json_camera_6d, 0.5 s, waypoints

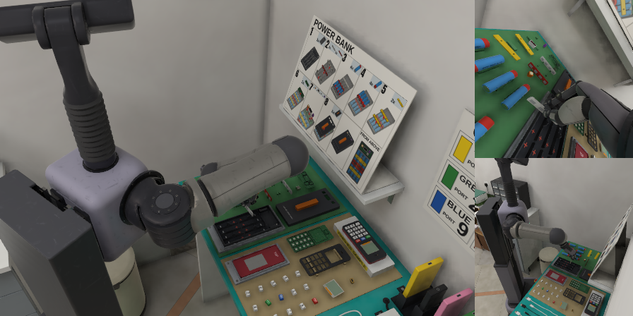R 26 136 1325, 4 72 69, 91 -31 27, 0, tips 12 33 104, 20 41 105, 4 43 105, -8 35 48. Base. Camera 1052, 0 -74 -67
{"arm": {"position": [0.026, 0.136, 1.325], "rotation": [-0.410, -0.617, 0.672, 0.911, -0.310, 0.271], "gripper": 0.000, "thumb": [0.012, 0.033, 0.104], "index": [0.020, 0.041, 0.105], "middle": [0.004, 0.043, 0.105], "ring": [-0.008, 0.035, 0.048]}, "base": [0.000, 0.000, 0.000]}

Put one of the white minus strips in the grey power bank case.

{"arm": {"position": [-0.046, 0.196, 1.270], "rotation": [-0.407, -0.612, 0.678, 0.911, -0.324, 0.255], "gripper": 0.000, "thumb": [0.015, 0.050, 0.097], "index": [0.018, 0.034, 0.102], "middle": [0.004, 0.038, 0.102], "ring": [-0.009, 0.036, 0.047]}, "base": [0.000, 0.000, 0.000]}
